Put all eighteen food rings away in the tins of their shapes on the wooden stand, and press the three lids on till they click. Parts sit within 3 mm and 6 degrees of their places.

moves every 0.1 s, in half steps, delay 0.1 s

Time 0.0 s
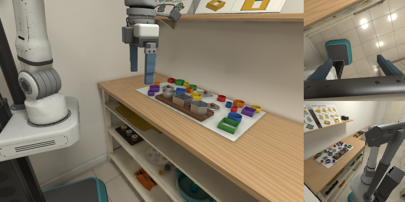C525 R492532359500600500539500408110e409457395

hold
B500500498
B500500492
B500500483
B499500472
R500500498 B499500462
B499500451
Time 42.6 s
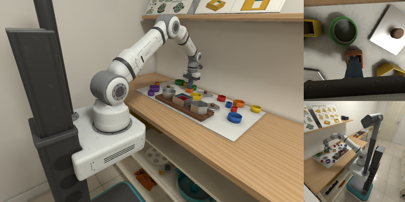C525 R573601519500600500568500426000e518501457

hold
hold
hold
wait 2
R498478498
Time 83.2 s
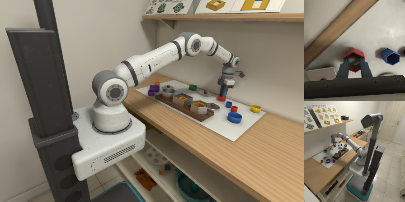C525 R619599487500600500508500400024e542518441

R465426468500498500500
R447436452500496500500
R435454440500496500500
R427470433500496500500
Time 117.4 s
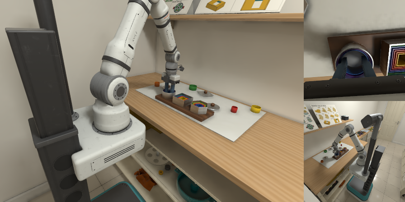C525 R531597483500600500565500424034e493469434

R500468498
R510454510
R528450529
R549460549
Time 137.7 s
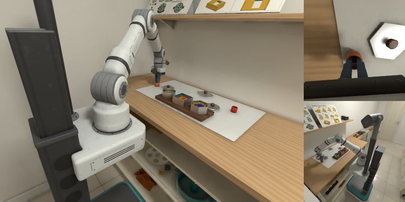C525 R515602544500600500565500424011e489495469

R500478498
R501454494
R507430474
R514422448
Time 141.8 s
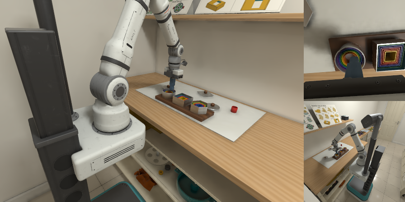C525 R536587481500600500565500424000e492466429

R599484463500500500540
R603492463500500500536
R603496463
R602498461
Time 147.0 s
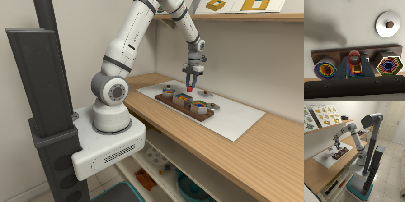C525 R557579473500600500565500424031e499467425

R405502536
R417502531
R431506524
R460512514
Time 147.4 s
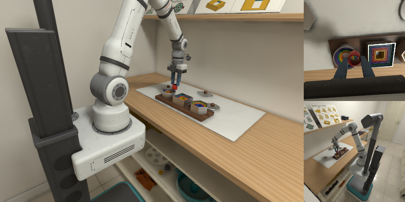C525 R537580481500600500565500424031e489464425

R483516506
R494510501
hold
R500500500
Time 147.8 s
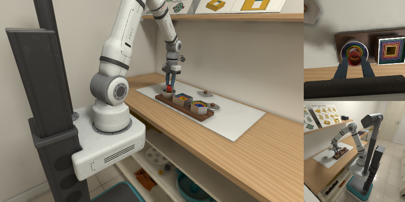C525 R531583483500600500565500424031e488464427

hold
hold
hold
R502508500
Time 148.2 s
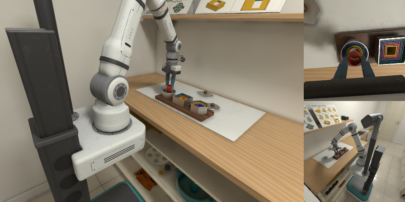C525 R531583483500600500565500424031e488464427

R502518500
R500524500
R500526498
R500530498
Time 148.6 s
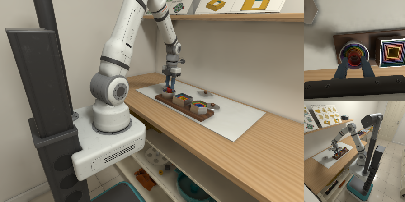C525 R531587483500600500565500424031e489465428

R500530498
R500524500
R498514500
R500506500
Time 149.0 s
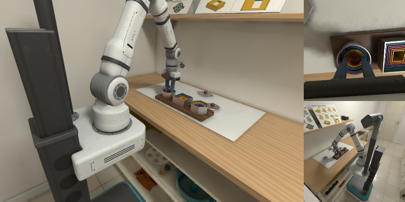C525 R531592483500600500565500424031e492467431

hold
hold
hold
R498498500500500500510
R500498500500500500505
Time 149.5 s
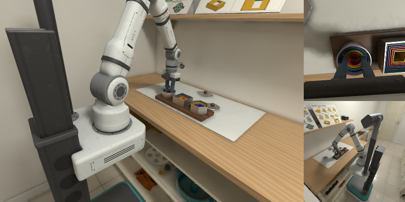C525 R531593483500600500565500424031e492468432

R500500500
hold
hold
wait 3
R502484500
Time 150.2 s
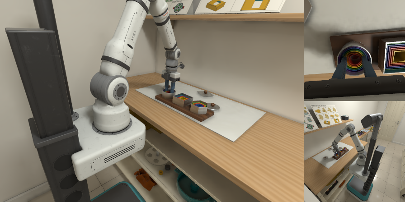C525 R531593483500600500565500424036e492468432

R509470504
R535472513500506500500
R562484526500512500504
R585492536500516500500
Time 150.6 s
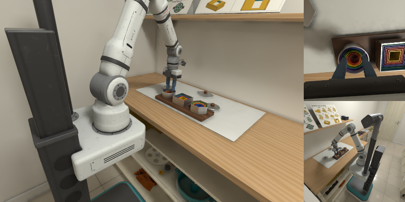C525 R534588484500600500564500423036e492467431

R595494538500520500500
R597496537500522500500
R598500539500524500500
R598502541500524498500
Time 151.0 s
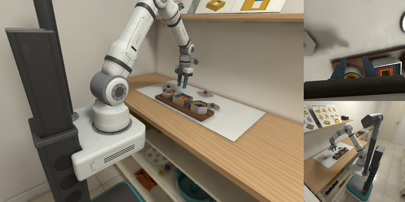C525 R554587492499600500552500415040e503475437

R598502541500524498500
R600504539500526498500
R598506539500526500500
R598512539502524500500
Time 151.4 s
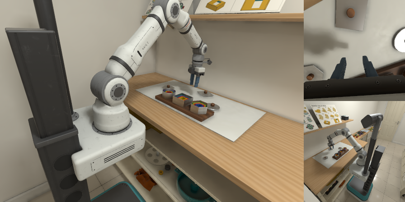C525 R576587501500600499535500406040e516488444

R594518538502520498500
R578528531500518498500
R556536523500514498500
R531534512502508498500
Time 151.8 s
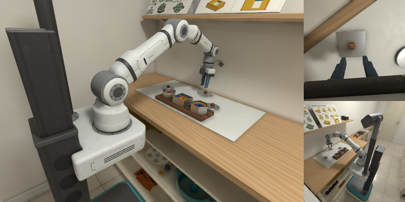C525 R595591509499600499519499402040e529507451

R511524504502504498500
R502512502
hold
hold
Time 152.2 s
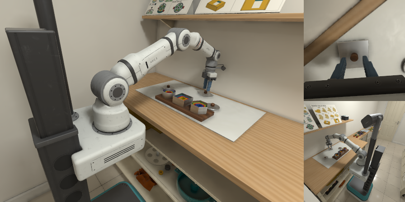C525 R600597510500600500515500401040e532514452

hold
hold
hold
R498506498500498500500
R496516499
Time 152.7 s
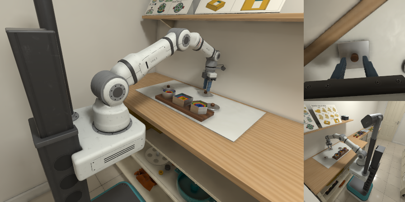C525 R600597510500600500515500401040e532514452

R498524498500498500500
R500526500
R500520500
R500510500
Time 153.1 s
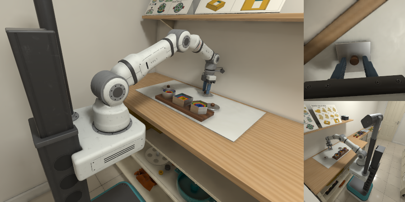C525 R599602510500600500516500401040e532515453

hold
hold
R500500500500500500460
hold
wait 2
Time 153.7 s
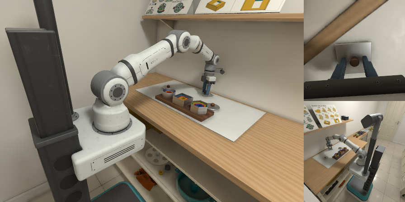C525 R599603510500600500516500401035e532516453

hold
hold
hold
hold
R498478498
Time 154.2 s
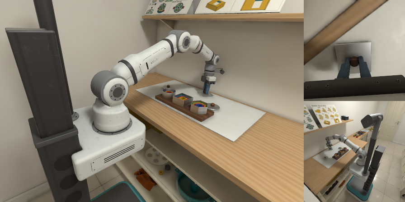C525 R599603510500600500516500401020e532516453

R495454497
R485430485500492500500
R469422470500484502500
R451430451500482502500
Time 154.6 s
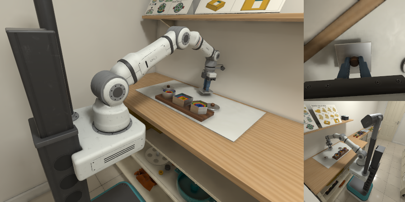C525 R598595509500600500519500402020e530510451

R436448438500480500500
R429466431500478500500
R426478427498478500500
R426490425498478500500
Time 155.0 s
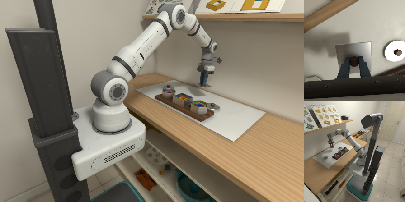C525 R585583497500600501534500406020e520489441

R424494426500476502500
R424496426500476502500
R424498428498478500500
R426502427498478500500
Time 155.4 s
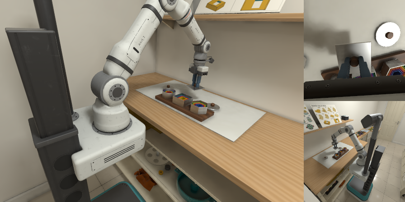C525 R569582480500600501550501413020e508474430

R428502429498480502500
R437502439498484502500
R449504451500488500500
R470512472500492500500
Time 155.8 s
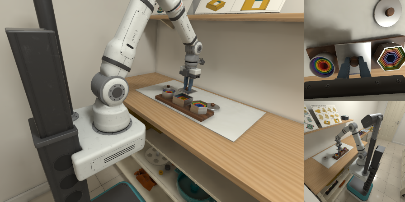C525 R553582466500600500562500421020e497465421

R487516486
hold
hold
hold
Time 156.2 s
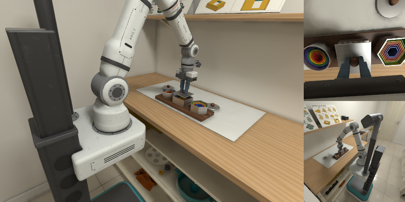C525 R549585462500600500565500424020e495464419

R500500500
R500502500
R500510500500498500500
R500520500
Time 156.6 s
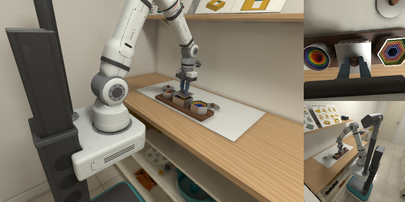C525 R549585461500600500565500424020e495464419

R500520500
R500514500
R500508498
R500508500
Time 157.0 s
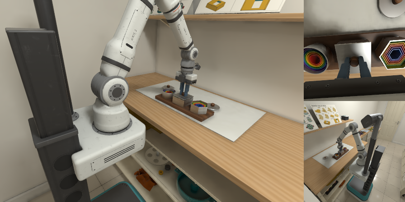C525 R549588462500600500565500424020e497465421

R500510500
R500516500
R500522500
R500528500
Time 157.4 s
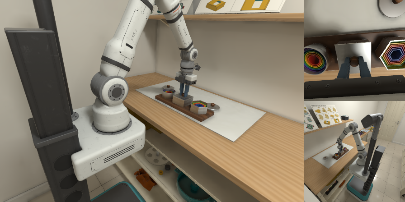C525 R549590461500600500565500424020e498466421

R500530500
R500536500
R500538500
R500540500
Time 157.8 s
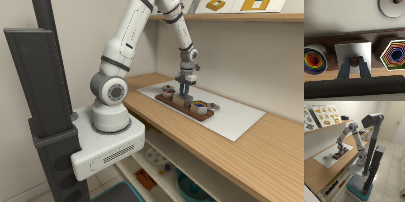C525 R549590461500600501565500424020e498466421

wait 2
R500530500
R500518500
R500510500
R500502500
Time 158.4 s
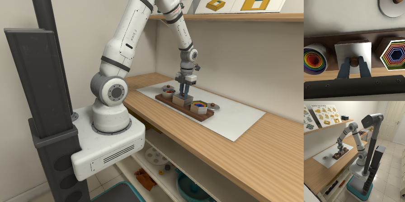C525 R549590461500600501565500424020e498466421

R500496500
R500494500
R500492500
hold
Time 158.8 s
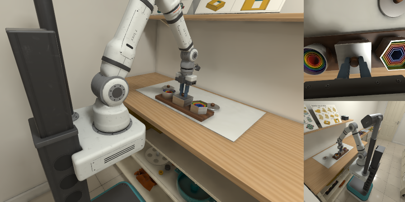C525 R549590461500600500565500424020e497466421

hold
R500492500500500500510
R500492500500500500505
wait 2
R500492502500500500515
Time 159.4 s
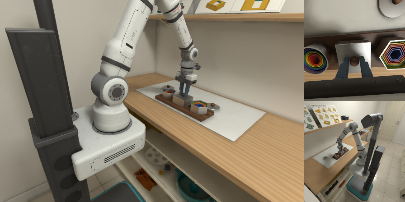C525 R549589461500600500565500424025e497465421

R499474504
R495462526500506500500
R488460560500514500500
R484470589498522500500
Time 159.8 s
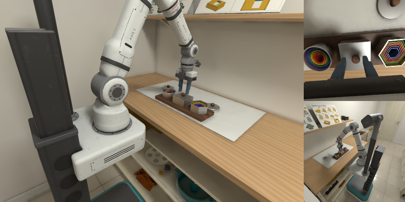C525 R549584464500600500564500423040e495464420

R480480602500526500500
R481490606500528500500
R481496608500530500500
R480500610502532500500
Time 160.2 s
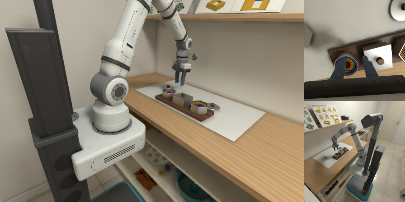C525 R545578485500600499548499413040e494467429

R479502608502532500500
R479506606502532502500
R481514608502530502500
R480526604500530500500
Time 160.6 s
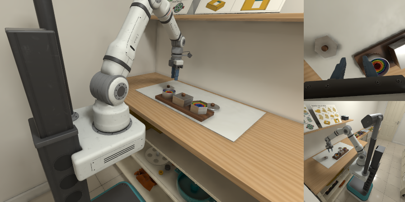C525 R540579509500600500526500403040e495474442

R481540598500530500500
R486554580502526500500
R490562553502520500500
R493558528502514500500
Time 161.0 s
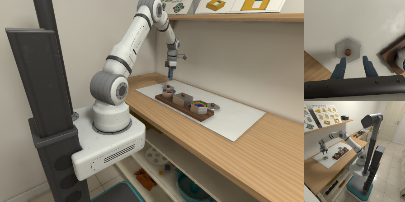C525 R537585528500600499507499400040e497487457

R498542511502508500500
R500524502502504500500
hold
R500502498500500500500
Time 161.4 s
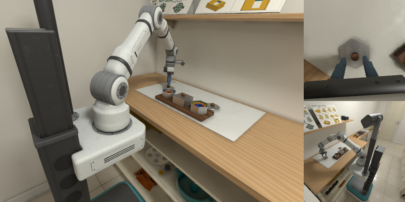C525 R536597534500600500497500400040e498492462

hold
hold
R500508498
R499518496
R500526498
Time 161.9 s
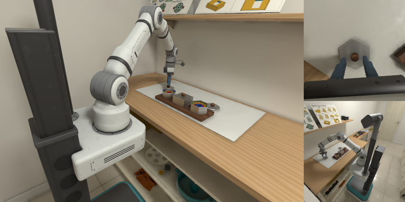C525 R536598533500600500497500400040e499492462

R500528500
R500520500
R500510498
R500504498
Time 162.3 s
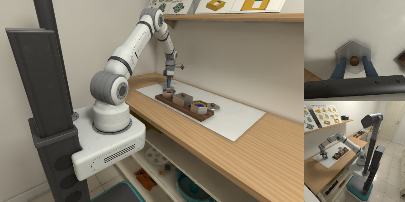C525 R536603533500600500497500400040e499495464

hold
R500500500500500500460
hold
hold
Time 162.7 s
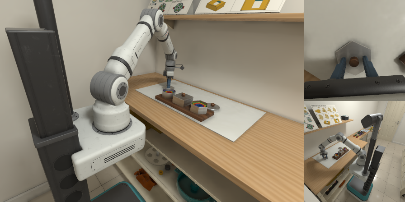C525 R536604533500600500497500400040e499495464

hold
hold
hold
hold
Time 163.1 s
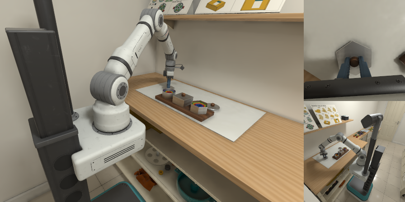C525 R536604533500600500497500400021e500495464

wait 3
R500476500
R501450496
R508426478500498500500
R515418456500496500500
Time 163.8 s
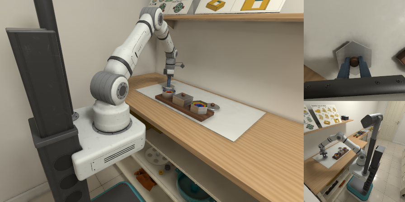C525 R536598533500600500497500400020e499492462

R524426430500494500500
R529446412500494500500
R533464401498494500500
R534478397498494500500
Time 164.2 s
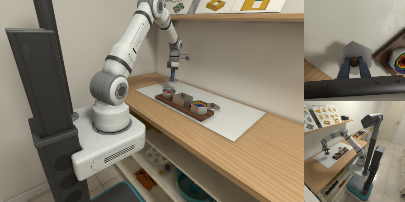C525 R541583519500600501501501400020e497480450

R534488395498494500500
R536494395500492500500
R536498395500492500500
R536498395498494500500
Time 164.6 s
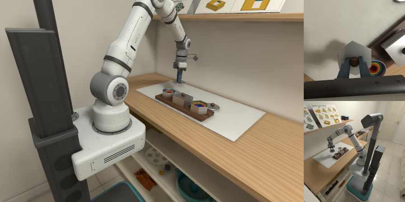C525 R548580496500600501506501400020e498472436

R534498395498494500500
R534500395498494500500
R536500395500492498500
R536500395500492498500
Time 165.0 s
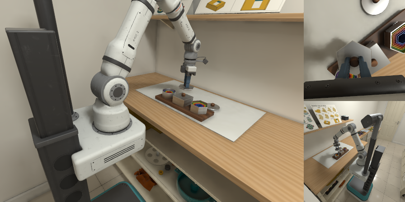C525 R556580473499600500511500401020e499467424

R534502395498494500500
R532504399498494500500
R531506414
R524508430500496500500
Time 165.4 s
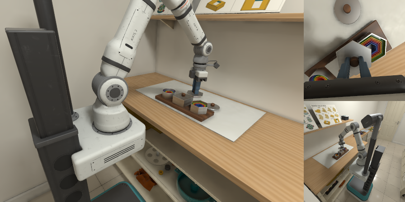C525 R563581450500600500516500401020e500465415

R514514458
R506518480
R501514494
hold
